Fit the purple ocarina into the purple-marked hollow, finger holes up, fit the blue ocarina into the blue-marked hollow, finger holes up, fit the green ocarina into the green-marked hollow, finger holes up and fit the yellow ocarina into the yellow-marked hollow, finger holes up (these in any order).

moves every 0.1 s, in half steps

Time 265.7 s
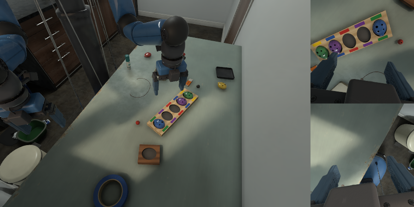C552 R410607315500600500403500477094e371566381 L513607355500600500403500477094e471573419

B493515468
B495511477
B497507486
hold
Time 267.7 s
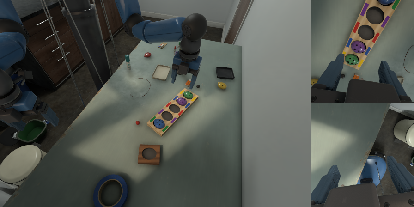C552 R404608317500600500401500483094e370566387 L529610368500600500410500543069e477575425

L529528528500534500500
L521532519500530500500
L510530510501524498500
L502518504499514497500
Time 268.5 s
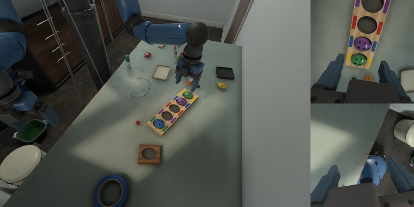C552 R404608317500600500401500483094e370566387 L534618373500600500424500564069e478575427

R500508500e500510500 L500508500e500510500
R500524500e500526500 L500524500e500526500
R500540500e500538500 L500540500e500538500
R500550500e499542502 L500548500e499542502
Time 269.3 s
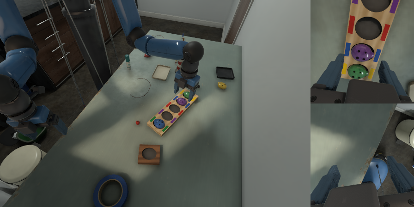C552 R404625317500600500401500483094e370580387 L534635373500600500423500564069e478590427

R500524500e501538498 L500524500e501538498
R500510500
L500500500
hold
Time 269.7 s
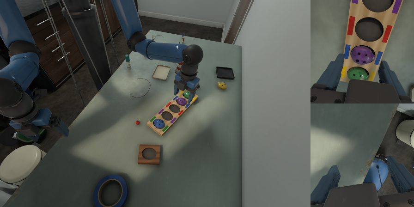C552 R405627317500600500401500483094e370585387 L534637373500600500423500564069e478595427

L499502502
hold
L500502500500502500500
L497512501500504500500
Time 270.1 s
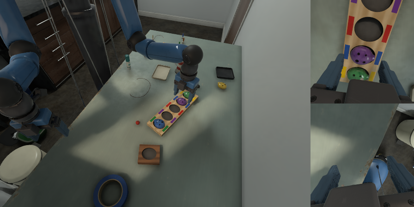C552 R404627317500600500401500483094e370585387 L534637373500600500424500565069e478594427

L497522501500506500500
L497526501
L499526502500502500500
L500522500
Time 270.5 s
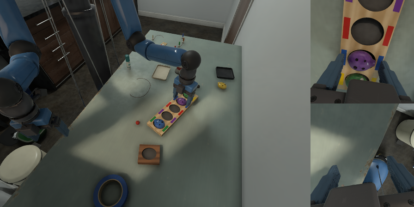C552 R404627317500600500401500483094e370585387 L534642373500600500426500567069e477595428

L500514500
L500506500
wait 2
L500498500500500500480
hold
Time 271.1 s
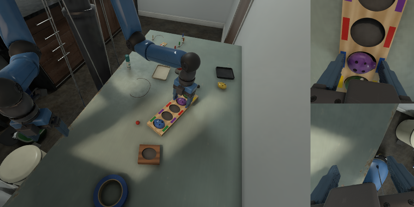C552 R404627317500600500401500483094e370585387 L534644373500600500426500567069e477595428

hold
hold
hold
hold
hold
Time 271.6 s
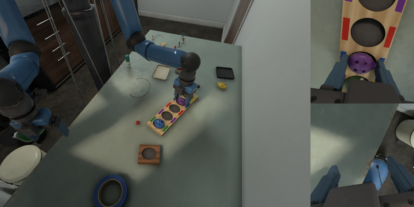C552 R404627317500600500401500483094e370585387 L534644373500600500426500567054e477595428

L500490500
L500474500
L489460488
L472452471
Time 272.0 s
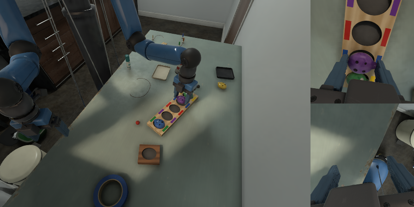C552 R405627317500600500401500483094e370585387 L532638371500600500426500567054e477595427

L457462450
L442482433
L437500430
L442508433
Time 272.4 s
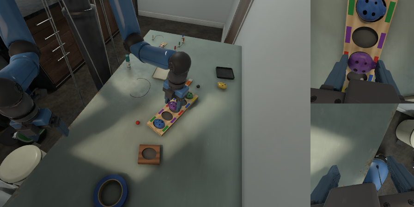C552 R404627317500600500401500483094e370585387 L519635357500600501426500567054e475594421

L457518450
L475526473
L491520489
L497508498
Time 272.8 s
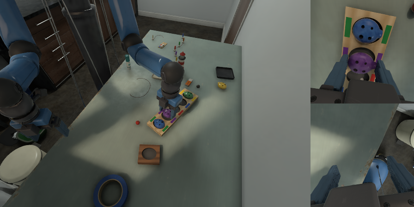C552 R405627317500600500401500483094e370585387 L514639351500600500426500567054e473593418

hold
hold
L500500500
L500506500
L502514501
